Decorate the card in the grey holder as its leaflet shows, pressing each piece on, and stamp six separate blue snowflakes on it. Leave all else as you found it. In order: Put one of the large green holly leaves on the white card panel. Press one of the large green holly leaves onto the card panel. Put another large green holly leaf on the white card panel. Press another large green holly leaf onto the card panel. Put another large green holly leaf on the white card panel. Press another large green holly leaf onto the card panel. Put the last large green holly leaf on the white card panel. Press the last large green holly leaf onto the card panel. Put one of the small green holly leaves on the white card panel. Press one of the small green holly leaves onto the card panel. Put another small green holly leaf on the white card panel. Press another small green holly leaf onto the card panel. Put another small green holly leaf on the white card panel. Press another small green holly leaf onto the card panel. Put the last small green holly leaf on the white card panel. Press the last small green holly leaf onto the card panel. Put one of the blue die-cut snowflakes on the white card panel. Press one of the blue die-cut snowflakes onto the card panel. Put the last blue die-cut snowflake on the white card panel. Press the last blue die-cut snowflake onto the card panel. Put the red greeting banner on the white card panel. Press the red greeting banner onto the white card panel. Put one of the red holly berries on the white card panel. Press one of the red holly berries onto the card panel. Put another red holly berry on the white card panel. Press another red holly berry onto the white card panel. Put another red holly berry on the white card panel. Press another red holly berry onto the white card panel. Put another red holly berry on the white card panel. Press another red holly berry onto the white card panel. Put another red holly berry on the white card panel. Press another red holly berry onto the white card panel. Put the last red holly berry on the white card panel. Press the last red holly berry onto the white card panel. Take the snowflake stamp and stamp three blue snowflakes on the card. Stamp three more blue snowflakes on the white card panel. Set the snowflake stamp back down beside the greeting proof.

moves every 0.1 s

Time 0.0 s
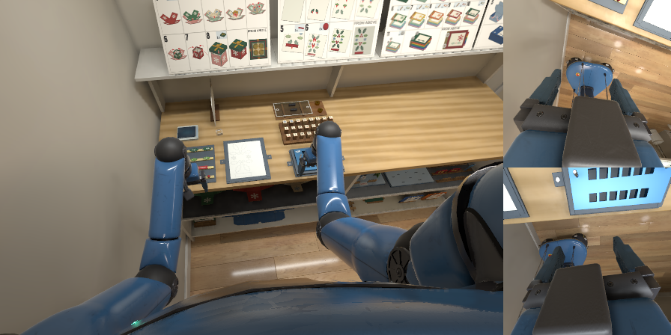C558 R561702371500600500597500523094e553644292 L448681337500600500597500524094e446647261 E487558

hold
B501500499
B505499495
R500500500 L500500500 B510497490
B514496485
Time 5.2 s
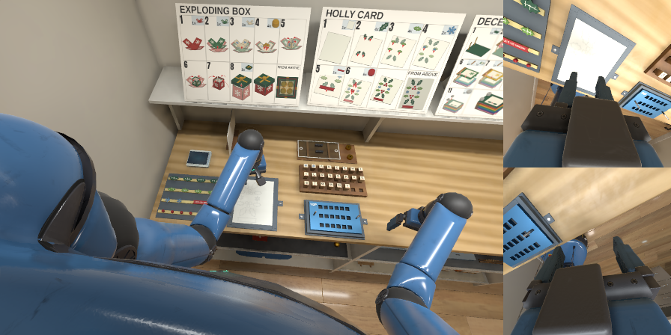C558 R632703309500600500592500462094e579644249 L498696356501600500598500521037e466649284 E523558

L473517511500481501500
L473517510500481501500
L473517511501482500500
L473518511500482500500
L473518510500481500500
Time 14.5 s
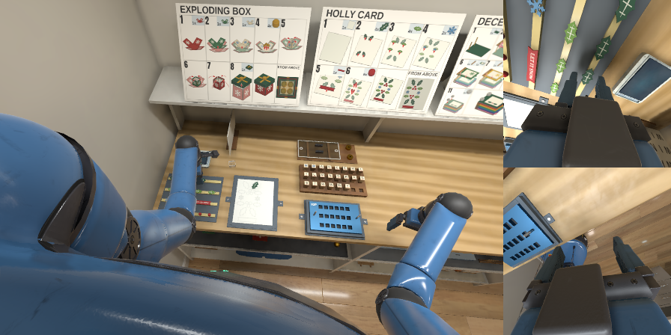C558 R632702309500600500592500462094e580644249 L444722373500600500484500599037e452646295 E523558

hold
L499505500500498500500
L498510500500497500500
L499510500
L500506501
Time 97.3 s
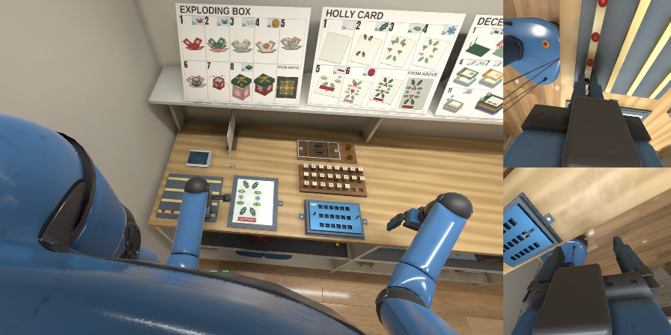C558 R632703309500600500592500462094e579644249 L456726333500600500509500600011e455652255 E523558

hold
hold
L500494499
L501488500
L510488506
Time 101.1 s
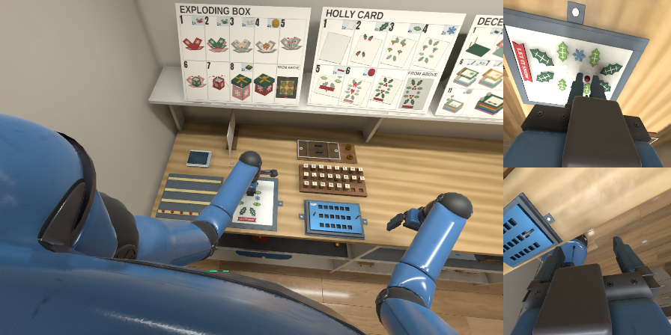C558 R632703309500600500592500462094e579644249 L499724357500600500509500600017e466648286 E523558

L499504491
L500505497
L500504500
L500503500
hold
hold
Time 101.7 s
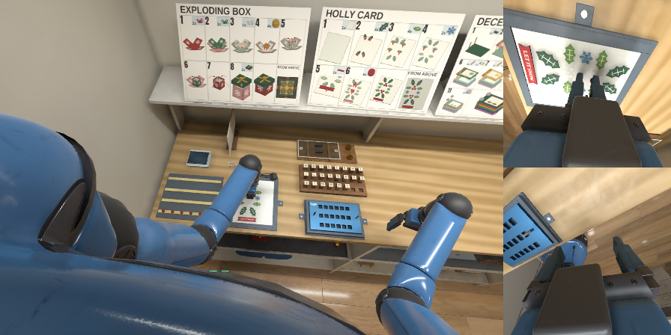C558 R632703309500600500592500462094e579644249 L499726356500600500509500600017e466649285 E523558

L500496500
L498489499500500500506
L488487496
L476490490500501500500
L464492486500502500500
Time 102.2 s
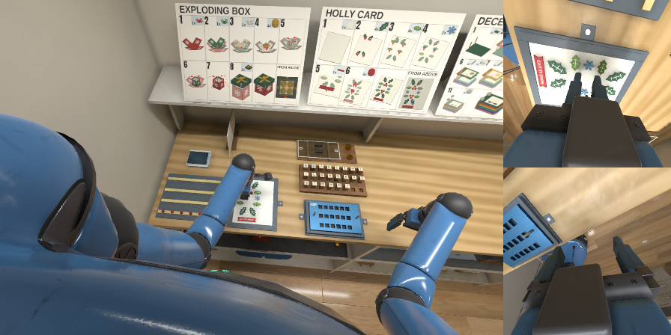C558 R632703309500600500592500462094e579644249 L491721352500600500510500600023e462650280 E523558

L456494483500502500500
L454496482500502500500
L454498482499502501500
L454499482499502501500
L454500482500502500500
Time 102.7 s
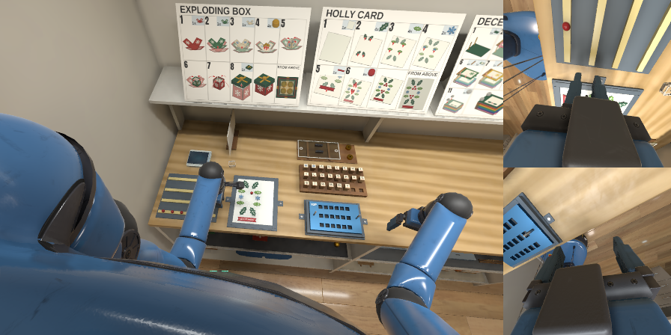C558 R632703309500600500592500462094e579644249 L466719342501600500514500599023e456652265 E523558

L454502482500502500500
L455504483500502501500
L463505486500502501500
L474506490
L487504495500501501500
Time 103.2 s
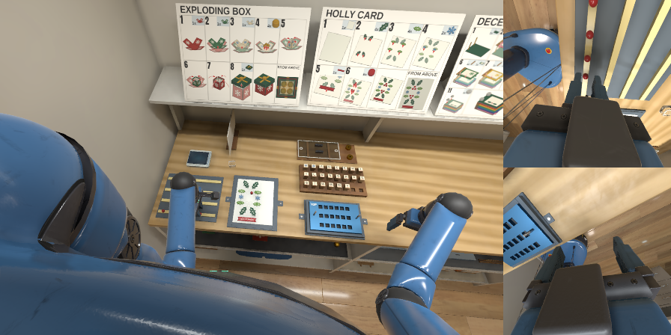C558 R632702309500600500592500462094e580644249 L447721335501600500517500599023e456652256 E523558

L496501499
hold
hold
L500506500
L500511499
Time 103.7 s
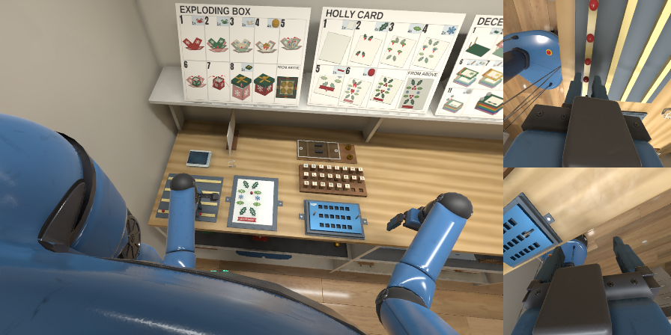C558 R632703309500600500592500462094e579644249 L446723334500600500517500599023e456652256 E523558

L500510500
L500506500
L500503500
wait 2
L500499500500500500487
hold
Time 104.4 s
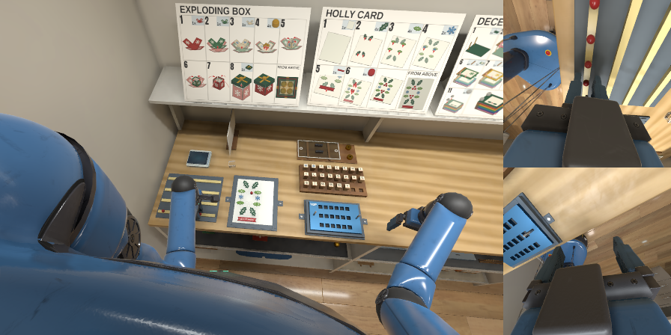C558 R632703309500600500592500462094e579644249 L446726334500600500517500599023e456652257 E523558

hold
hold
hold
hold
L500494500
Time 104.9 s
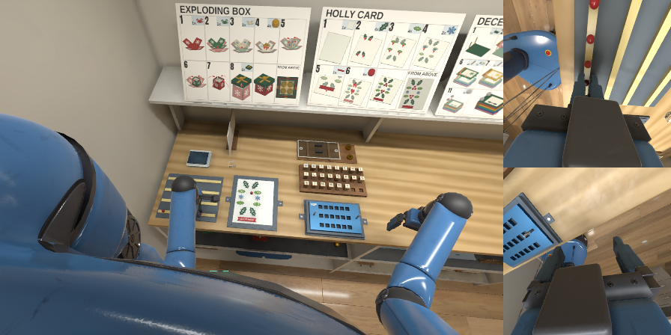C558 R632703309500600500592500462094e579644249 L446725334500600500517500599011e456652257 E523558

L501488501
L511488505500501500500
L522490511
L532492517500502500500
L539494520500502500500
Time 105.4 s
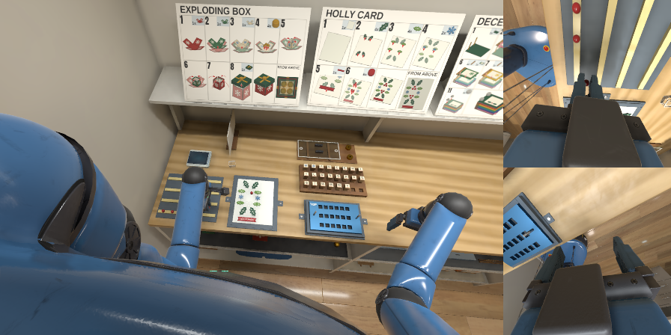C558 R632702309500600500592500462094e579644249 L457720340500600500520500598011e456652260 E523558

L542497522500502500500
L542499521500502500500
L542500521500502499500
L542502521500502499500
L542504522500502499500
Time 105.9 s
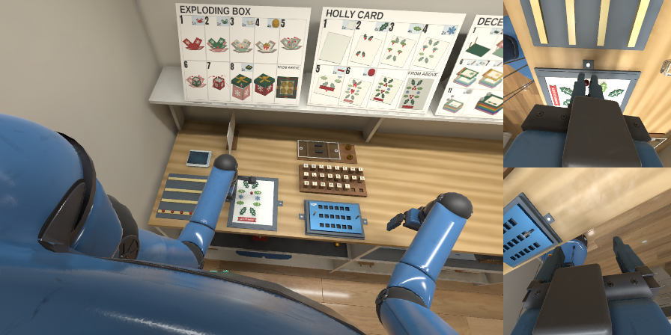C558 R632702309500600500592500462094e579644249 L481720352499600500523500597011e459651274 E523558

L541506521500502499500
L533507517
L523507512500501500500
L512504506
hold
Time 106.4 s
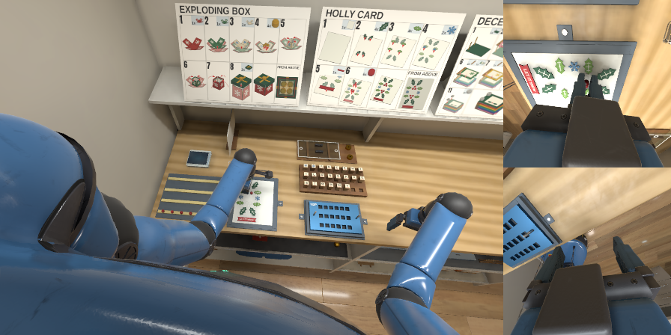C558 R632703309500600500592500462094e579644249 L494723359499600499525501597011e465648287 E523558

hold
hold
hold
hold
L501505500
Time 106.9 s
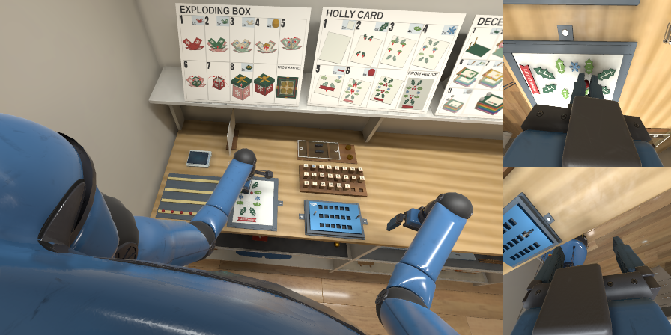C558 R632703309500600500592500462094e579644249 L494723359500600500525500597011e465648287 E523558

L501509499501501499500
L500508500
L499504500500500500506
L500501500
hold
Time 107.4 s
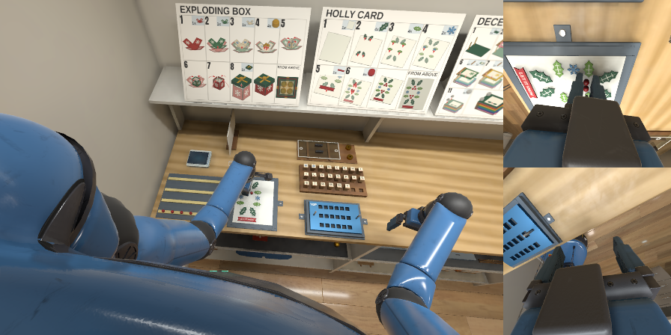C558 R632702309500600500592500462094e579644249 L494726359500600500526500597017e465648287 E523558

hold
hold
hold
L500496500
L499492499
L498495494
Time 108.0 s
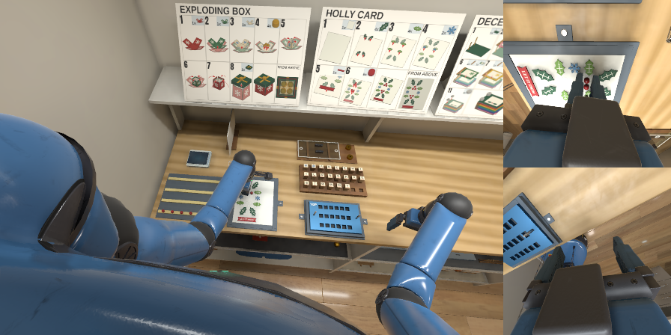C558 R632703309500600500592500462094e579644249 L494724359500600500526500597017e465648286 E523558

L497500489
L498504491
L499506497
L500504500
hold
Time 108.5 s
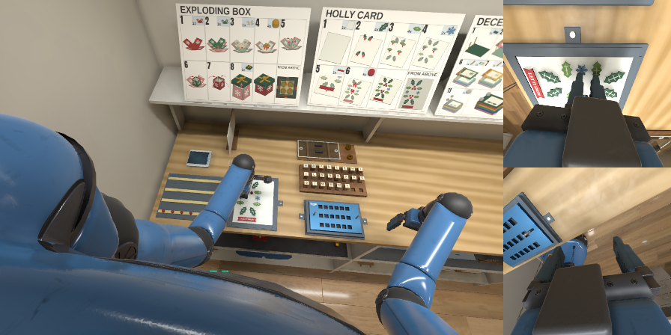C558 R632702309500600500592500462094e579644249 L493726356500600501526499597017e464649284 E523558

hold
L500496500
L498489500499501500506
L488487497500508500500
L474490491500514500500
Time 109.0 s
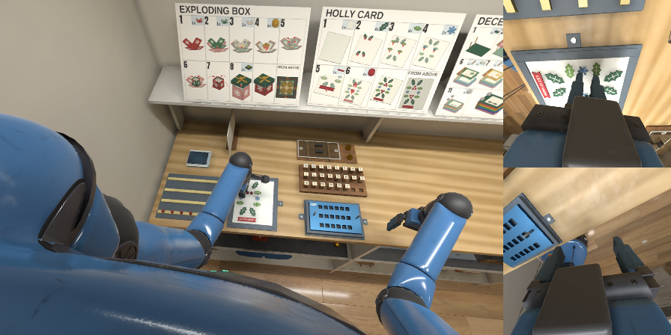C558 R632703308500600500592500462094e579644248 L489722354500600500534500594017e462650281 E523558

L462492486500517500500
L454493484500518500500
L450496483500518500500
L450498484500518501500
L451499484500517501500
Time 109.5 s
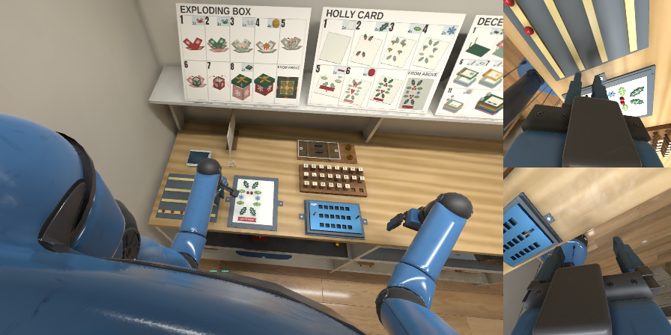C558 R632702309500600500592500462094e580644249 L464719346501600500564499577023e456652268 E523558

L451500484500517501500
L451502484500518501500
L452504484500518501500
L461505487500515501500
L472506491500512501500
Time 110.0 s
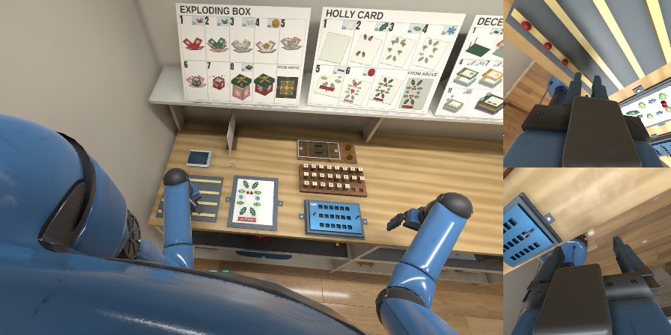C558 R632702309500600500592500462094e580644249 L440721338501600500584499554023e456652260 E523558

L485504496499507501500
hold
L500500500
L500500499500500500500
hold
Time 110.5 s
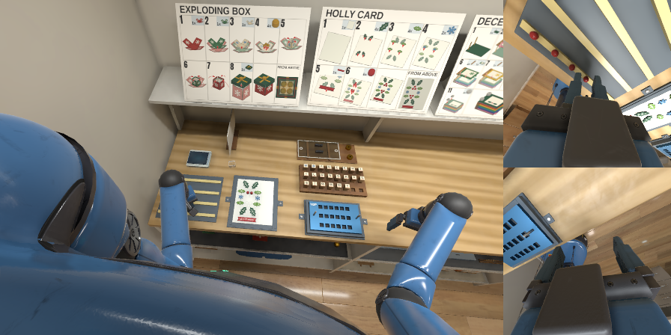C558 R632703309500600500592500462094e579644249 L437721337500600500587500550023e456652260 E523558

hold
L500505500
L500511500
L500510501
L500506500
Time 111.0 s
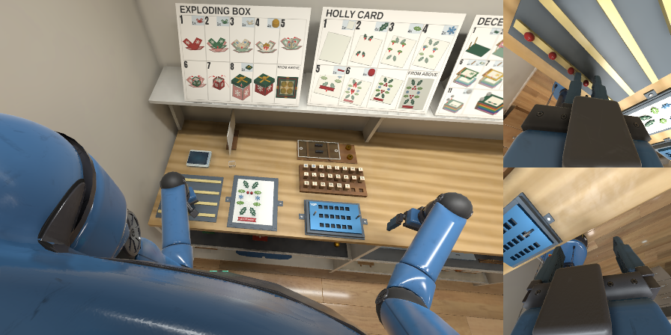C558 R632703309500600500592500462094e579644249 L437725337500600500586500550023e456652261 E523558

L500503500
hold
hold
L500499500501500500487
hold
hold
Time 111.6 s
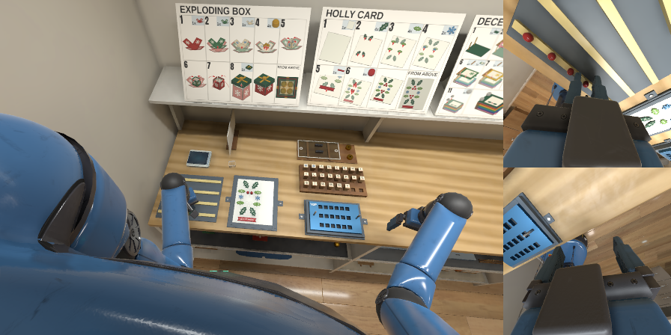C558 R632703309500600500592500462094e579644249 L437726337500600500586499550023e456652260 E523558

hold
hold
hold
hold
hold
L500494500
